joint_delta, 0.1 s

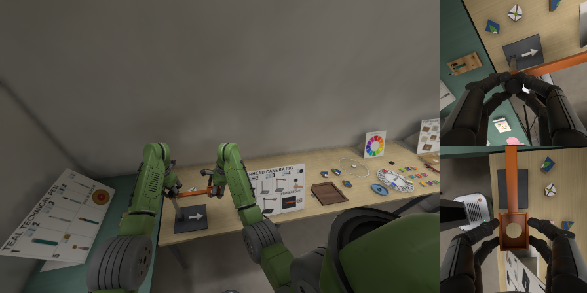R joints -1 -4 59 63 133 152 134, 525 -125 268, 4 26 -97, 99 -16 0, 46, tips 18 -31 146, 18 31 147, -18 32 147, -18 -31 146. L joints -15 5 85 15 131 132 -153, 556 75 295, 0 0 -100, -48 -88 -1, 8, tips 19 12 145, 18 -12 146, -18 -10 145, -18 12 146. Torso joints 831. Base. Camera 116 -26 907, 73 -23 -64, -30 -95 0

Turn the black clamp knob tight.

R500500500500500500500485t500510498i500486496m500487498r500514497 L499503498500498504509499t500501500i500499500m500499500r500501500 B500500500
